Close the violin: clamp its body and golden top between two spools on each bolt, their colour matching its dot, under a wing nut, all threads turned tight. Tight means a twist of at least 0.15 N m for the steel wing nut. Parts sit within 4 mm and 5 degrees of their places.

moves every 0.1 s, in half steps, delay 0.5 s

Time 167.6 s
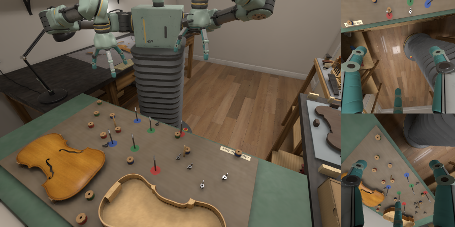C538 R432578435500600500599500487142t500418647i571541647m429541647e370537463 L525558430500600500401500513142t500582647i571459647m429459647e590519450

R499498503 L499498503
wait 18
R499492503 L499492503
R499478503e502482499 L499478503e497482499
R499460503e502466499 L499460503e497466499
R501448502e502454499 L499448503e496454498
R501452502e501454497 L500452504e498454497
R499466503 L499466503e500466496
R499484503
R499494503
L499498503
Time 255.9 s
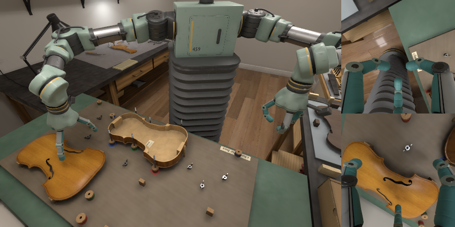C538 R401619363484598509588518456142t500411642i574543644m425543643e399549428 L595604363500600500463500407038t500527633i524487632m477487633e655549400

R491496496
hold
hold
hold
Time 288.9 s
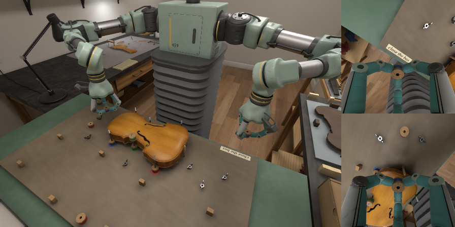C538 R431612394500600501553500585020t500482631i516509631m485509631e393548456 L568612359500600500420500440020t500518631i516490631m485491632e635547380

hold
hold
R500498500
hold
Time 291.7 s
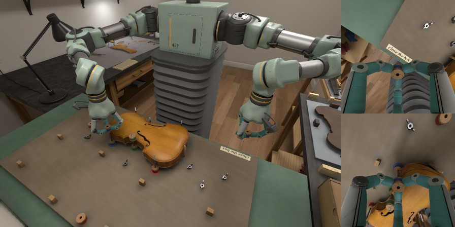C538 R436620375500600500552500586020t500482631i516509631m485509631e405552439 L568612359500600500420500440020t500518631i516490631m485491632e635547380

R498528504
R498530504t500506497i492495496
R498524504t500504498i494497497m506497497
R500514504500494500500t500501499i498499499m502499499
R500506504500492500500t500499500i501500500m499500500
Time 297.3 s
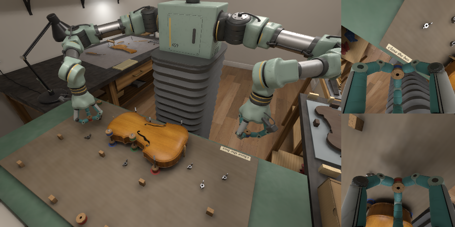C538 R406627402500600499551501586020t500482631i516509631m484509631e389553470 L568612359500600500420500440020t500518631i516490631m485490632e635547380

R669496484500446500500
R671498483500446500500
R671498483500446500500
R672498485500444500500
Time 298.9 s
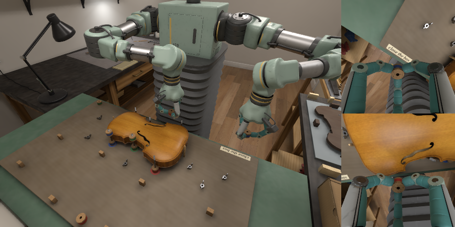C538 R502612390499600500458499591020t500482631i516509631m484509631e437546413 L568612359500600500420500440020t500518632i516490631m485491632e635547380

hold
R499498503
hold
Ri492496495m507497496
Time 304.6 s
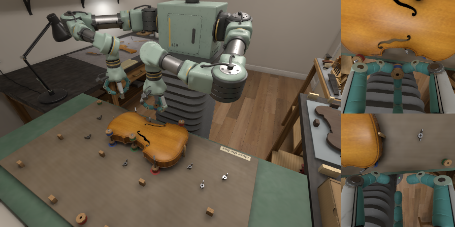C538 R434612431500600499455501589040t500472632i524514632m476514632e385540479 L481612402501600500401501484020t500518631i516490631m485490632e536557360

R441550535 L485498506
R464532521 L495498503
L501498502500500500500
R494506506501500502500
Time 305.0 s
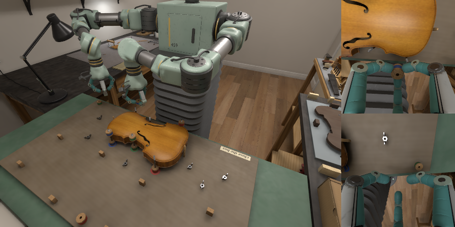C538 R410617444501600499457501590040t500472632i524514632m476514633e384541507 L461612411501600500400501492020t500518631i516490631m485490632e518556369

R499500503
hold
hold
hold
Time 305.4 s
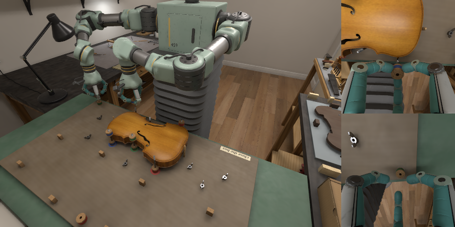C538 R398627450501600500457501590040t500472632i524514632m476514633e386544516 L457612413500600500400500493020t500518631i516490631m485490632e514556372

hold
hold
hold
R506496499 L504496500
hold
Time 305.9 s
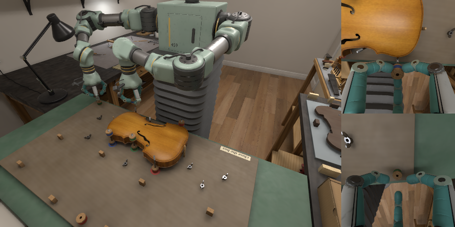C538 R397628451500600500457500590040t500472632i524514632m476514633e386544516 L457612413500600500400500493020t500518631i516490631m485490632e514556372

R506496499
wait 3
R503506501 L504504502t500495498i490504494m510505493
R503520501 L504510502t500494497i488505493m511506492
R503542501 L504522502i488505492m512506492
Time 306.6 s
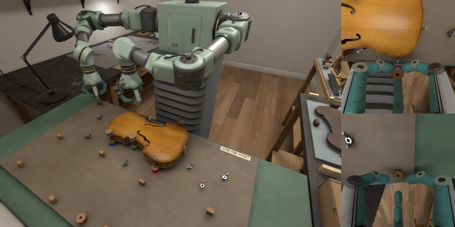C538 R397628451500600500457500590040t500472632i524514632m476514633e386544516 L457612413500600500400500493020t500518631i516490631m485490632e514556372

R503556501 L501530502
R504556502 L501534502
R503546501 L501532502
R503528501 L504524502
L504516502
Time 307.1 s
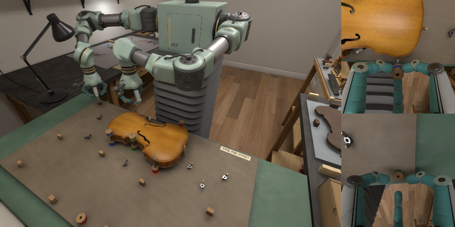C538 R397630451500600500457500590040t500472632i524514632m476514633e386545515 L457613413500600500400500493020t500518631i516490631m485491632e514556372

hold
hold
hold
L503498501
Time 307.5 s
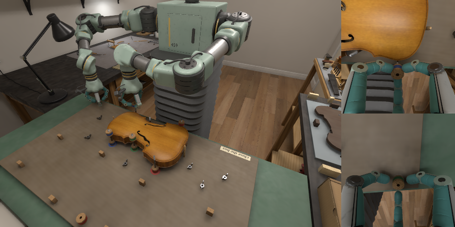C538 R397639451500600500457500590040t500472632i524514632m476514633e385548513 L457618413500600500400500493020t500517631i516490631m485491632e514559373

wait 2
Rt500509500i493496500m507495500 L503502501i489505493m511505492
Rt500513500i490494500m510494500 L503508501t500495498i490505494m510504493
Ri490494500m510494500 L503520501i490504494
Rt500500499i498498499m502499498 L503528501t500496498m509504494
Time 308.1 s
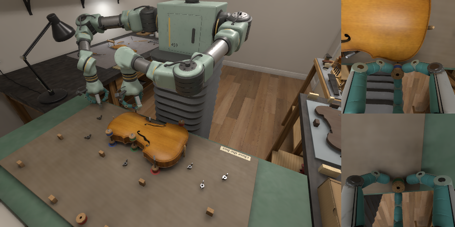C538 R397640451500600500457500590040t500472632i524514632m476514633e385548512 L457620414500600500400500493020t500517631i516490631m485491632e515561373

Rt500500497i496497496m504497496 L504528500
Rt500503496i493496494m507496494 L504522500t500497499i493503496m507503496
L503512501500496500500t500499500i498501499m503501499
Rt500505498m508496496 L503506501500492500500t500501500i501500500m499500500
L503502501500496500500t500502500i502499500m498499500
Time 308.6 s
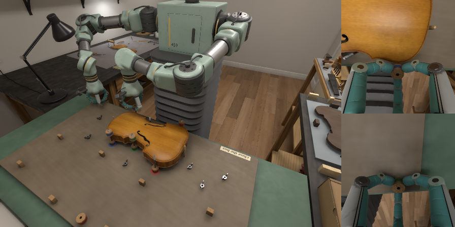C538 R397640451500600500457500590021t500483633i516510633m483510633e385548512 L457622414500600500400500493020t500518632i516490631m485490632e515562373

R503494501 L503496501500502500500t500503500i503498500m497498500
R503482501 L503484501500506500500t500504500i503498500m496498500e497494499
R503464501i493497497 L504466500t500507500i506497500m494497500e496486498
R510430497 L510438497i504498500
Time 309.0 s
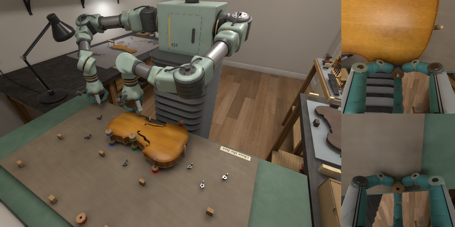C538 R397640451500600500457500590020t500482631i516509631m484509631e385548512 L457625413500600500400500492021t500518632i516490632m485490632e515564374

R521400488e498464504 L520416486i503499501
R545378471 L540416469
R569372455500498500500 L564432451t500501501m499500501
R596392439 L587456428
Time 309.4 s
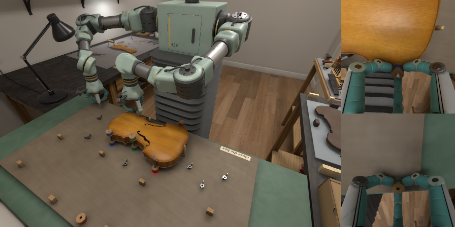C538 R397639451500600500457500590020t500482631i516509631m484509631e385548512 L457625413500600500400500492028t500522632i519488632m481489632e515564374

R616418425500496500500 L606476412
R630450414500496500500 L618490400
R639474409500494500500 L626496395e645492442
R642490407502494499500 L630498393e654492451
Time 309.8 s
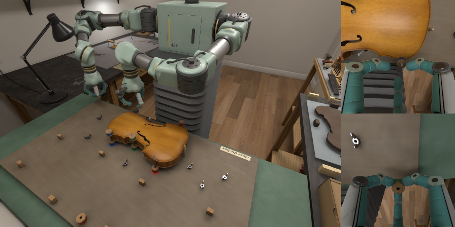C538 R401624448500600500457500590020t500482631i516509631m484509631e385544514 L460614411500600500400500493037t500527632i523486632m477487632e517558371

R646496405500494500500 L632498392e660490461
R646496405500494500500 L632498392e665490472
R646498405500494500500 L633496391e665484484
R646498405499494498500 L633496391
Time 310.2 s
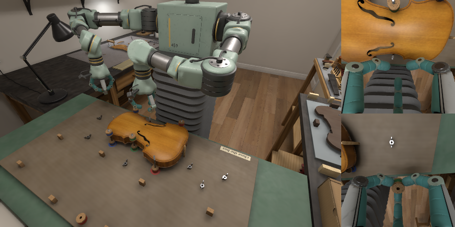C538 R418612436500600500455500589020t500482631i516509631m484509631e384540499 L476610397500600500400500493038t500527633i523486633m477487633e533554361

R646498405499494498500 L632496392
R640498411 L626498398
R630496417 L616498406
R605498431500498500500 L596496423
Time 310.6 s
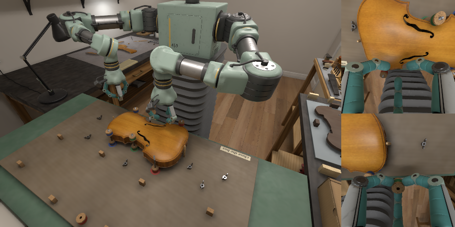C538 R440611421499600500452499588020t500482631i516509631m484509631e388540470 L496610379500600500400500493038t500527633i523486633m477487633e558552353

R582498447 L574496440
R554498466 L548496460
R531498482497498499500 L528498477
R514498492
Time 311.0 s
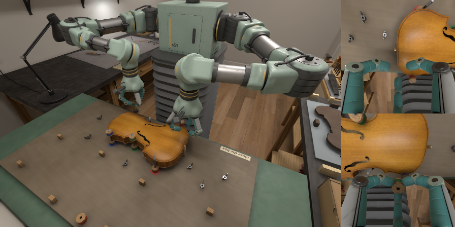C538 R462611405500600500450500587020t500482631i516509631m484509631e401542443 L516610362500600500400500493038t500527633i523486633m477487633e583549353

R506498499
L501496502
hold
hold
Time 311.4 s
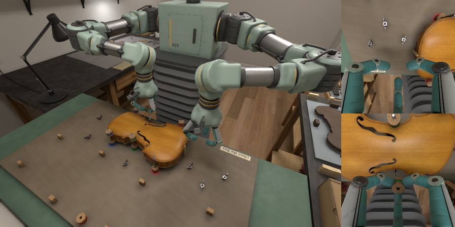C538 R475611396499600501449499586020t500482631i516509631m484509631e413543429 L528610352500600500400500493038t500527633i523486633m477487633e597547356

hold
hold
hold
hold
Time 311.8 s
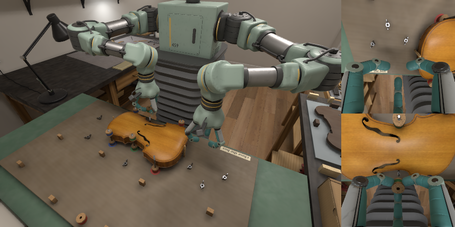C538 R476611395500600500449500586020t500482631i516509631m484509631e415543428 L529610351500600500400500493038t500527633i523486633m477487633e599547357

R498498504 L498496504
R494498506 L496496505
L494496506
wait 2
L499498503
R499498503
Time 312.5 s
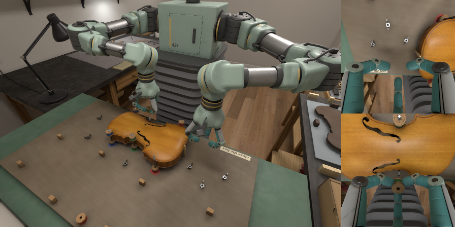C538 R477611395500600500449500586020t500482631i516509631m484509631e415543427 L529610351500600500400500493038t500527633i523486633m477487633e599547357

hold
R499500503t500505497i491496494m510496494
R499504503t500506497i490495493m511495493
R499510503t500507497i489495493
R500522500
R500532500
R500536500
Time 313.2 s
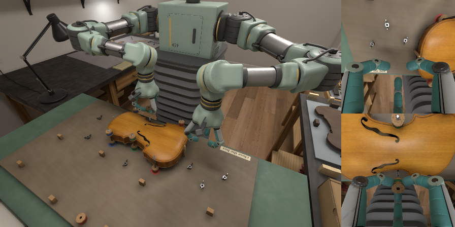C538 R476612396500600500449500586020t500482631i516509631m484509631e414543428 L528610351500600500400500493038t500527633i523486633m477487633e598547357

R501532502
R499522503
R499514503
hold
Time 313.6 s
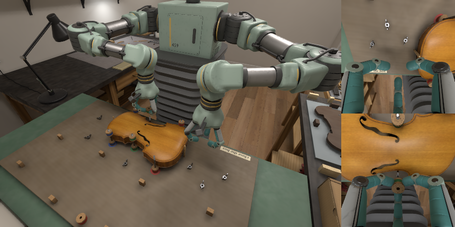C538 R476613396500600500449500586020t500482631i516509631m484509631e414545428 L528610351500600500400500493038t500527633i523486633m477487633e598547357

hold
hold
hold
R499502503t500506497i490495494
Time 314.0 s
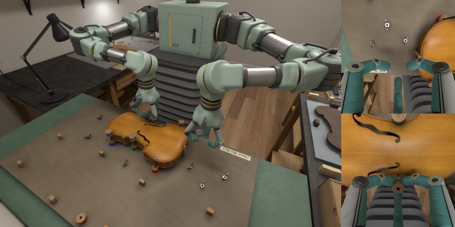C538 R476619395500600500449500586020t500482631i516509631m484509631e415548428 L528610351500600500400500493038t500527633i523486633m477487633e598547357

R499510503t500505497i491496494m510495494
R499520503i491496495m509495495
R499528503t500504498m509496495
R499528503i492497495
R499522503t500503498i494497496m507497496
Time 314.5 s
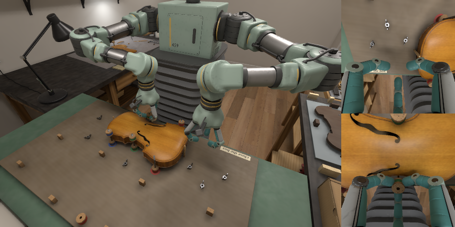C538 R476620395500600500449500586020t500482631i516509631m484509631e415549428 L528610351500600500400500493038t500527633i523486633m477487633e598547357

R499514503500496500500t500501500i498499499m502499499
R500506504500492500500t500499500i501500500m499500500
R499500503500496500500t500498500i502501500m498501500
R499494503500502500500t500500499i500501500m500500499
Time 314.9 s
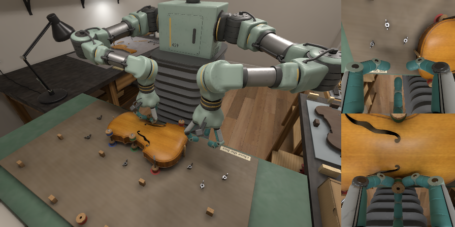C538 R476623395500600500449500586020t500482631i516509631m484509631e415551428 L528610351500600500400500493038t500527633i523486633m477487633e598547357

R499482503500506500500t500499500i501501500m499501500
R498462504t500494500i506504500m495503500
R491430508t500491501i509505501m492505501
R480406517500502500500i507504501m494504501
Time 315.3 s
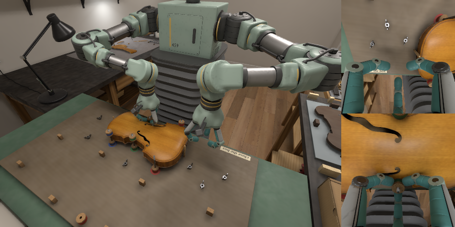C538 R476626395500600500447500585022t500481632i516509631m483510632e416553428 L528610351500600500400500493038t500527633i523486633m477487633e598547357

R458404532500504500500i503502501
R433420549500506500500m499500500
R405450568500508500500
R384474582500510500500
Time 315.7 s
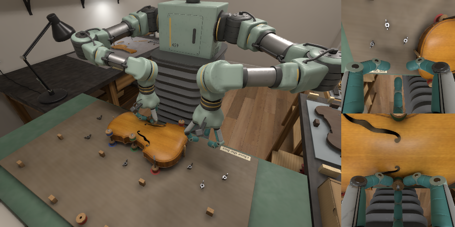C538 R476623395500600500449500586029t500478632i519511631m480511632e415552428 L528610351500600500400500493038t500527633i523486633m477487633e598547357

R368490592500512500500
R362496597500514500500
R359496599500516500500
R357498600500520500500
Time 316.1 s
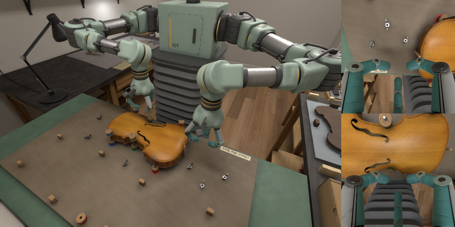C538 R469609400500600500450500587040t500472632i524514633m476514632e410542432 L528610351500600500400500493038t500527633i523486633m477487633e598547357

R357498600500522500500
R358498602503524501500
R358498602501522502500
R357498603501520502500
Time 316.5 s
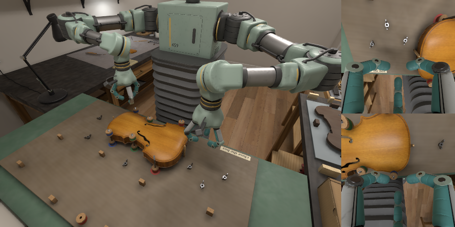C538 R449607414500600499456501590040t500472632i524514633m476514632e395539452 L528610352500600500400500493038t500527633i523486633m477487633e598547357

R356498601500518500500
R357498600500518500500
R364498596501514502500
R374498590501512502500
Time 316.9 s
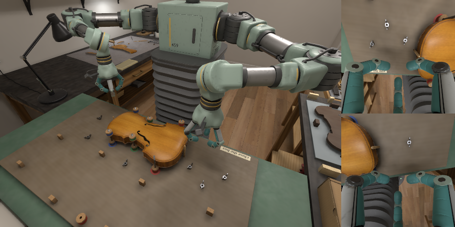C538 R426607429500600499467501594040t500472632i524514633m476514632e385538481 L528610352500600500400500493038t500527633i523486633m477487633e598547357

R396498575501508502500
R418496558501506502500
R446496539501504502500
R469496523
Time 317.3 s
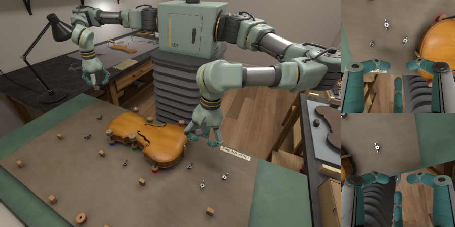C538 R404607445501600499477501597040t500472632i524514633m476514632e385539510 L528610352500600500400500493038t500527633i523486633m477487633e598547357

R487498513
hold
hold
R501496502
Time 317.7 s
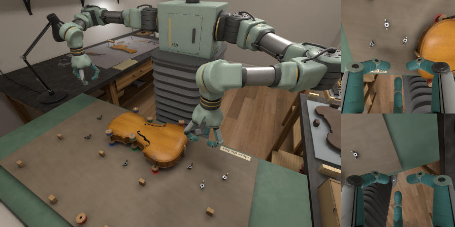C538 R387607457500600500481500598040t500472632i524514633m476514632e388540526 L528610352500600500400500493038t500527633i523486633m477487633e598547357

hold
hold
hold
hold
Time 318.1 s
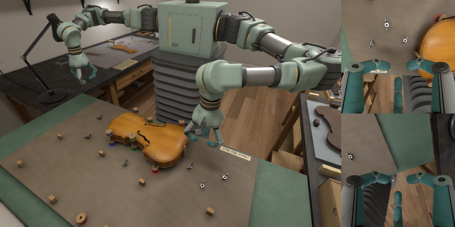C538 R384607459500600500482500598040t500472632i524514633m476514632e389540529 L528610352500600500400500493038t500527633i523486633m477487633e598547357

R504496500
R506496499
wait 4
R503498501 B500500503
B500500510
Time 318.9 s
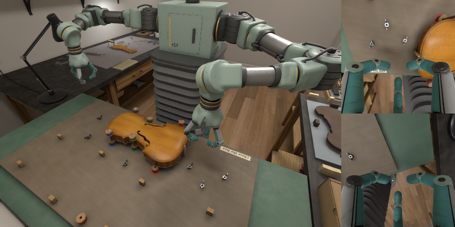C538 R384607458500600500482500598040t500472632i524514633m476514632e389540529 L528610352500600500400500493038t500527633i523486633m477487633e598547357

B501501519
B501501529
B501501538
B501502547
B501502554
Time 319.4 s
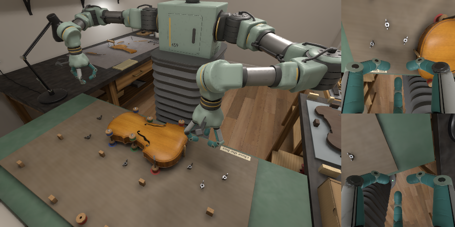C538 R385607458500600500482500598040t500472632i524514633m476514632e389540528 L529610352500600500400500493038t500527633i523486633m477487633e598547357

B501502561
B501502567
B502503573
B502503577
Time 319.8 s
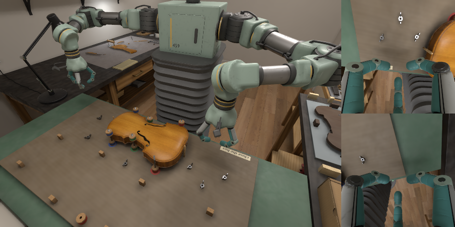C538 R387607444500600500473500596040t500472632i524514633m476514632e386540517 L540610352501600500401501484038t500527633i523486633m477487633e608547362

B502503581
B502503583
B502503584
B502503584
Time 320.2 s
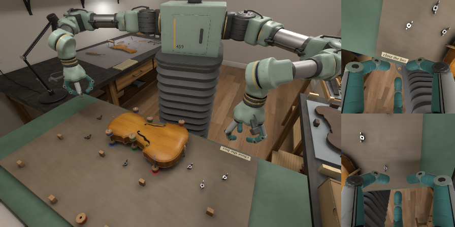C538 R397607418500600500455500590040t500472632i524514633m476514632e382540491 L564610356500600500406500466038t500527633i523486633m477487633e627547377

R502496503 B502503584
B502503582
B502503578
B502503574
